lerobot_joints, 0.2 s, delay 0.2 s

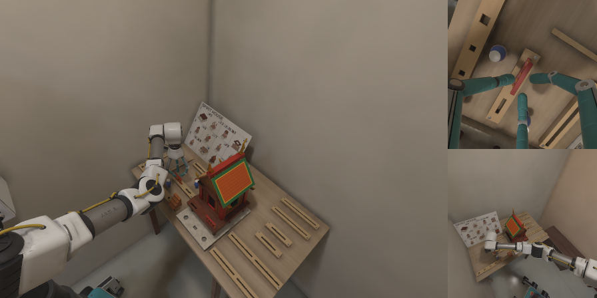R joints 57 6 -57 51 48 -88 57, 698 -88 80, 0 0 -100, 93 -37 0, 26, tips 0 -19 199, 16 9 200, -17 10 200. Torso joints 509. Base. Camera 69 -596 1037, 67 27 -69, 44 -90 7
{"j1.pos": 57.4, "j2.pos": 6.3, "j3.pos": -57.5, "j4.pos": 50.5, "j5.pos": 47.7, "j6.pos": -88.5, "j7.pos": 57.1, "grip.pos": 15, "thumb_x.pos": 0.0, "thumb_y.pos": -19.2, "thumb_z.pos": 199.4, "index_x.pos": 16.4, "index_y.pos": 9.3, "index_z.pos": 199.7, "middle_x.pos": -16.8, "middle_y.pos": 10.0, "middle_z.pos": 199.7, "t1.pos": 509.4, "forward.pos": 0.0, "left.pos": 0.0, "turn_left.pos": 0.0}

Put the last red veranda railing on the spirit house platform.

{"j1.pos": 57.2, "j2.pos": 5.3, "j3.pos": -57.9, "j4.pos": 47.7, "j5.pos": 47.6, "j6.pos": -86.2, "j7.pos": 56.0, "grip.pos": 15, "thumb_x.pos": 0.0, "thumb_y.pos": -19.2, "thumb_z.pos": 199.4, "index_x.pos": 15.7, "index_y.pos": 9.3, "index_z.pos": 199.6, "middle_x.pos": -16.8, "middle_y.pos": 10.1, "middle_z.pos": 199.6, "t1.pos": 509.4, "forward.pos": 0.0, "left.pos": 0.1, "turn_left.pos": 0.0}
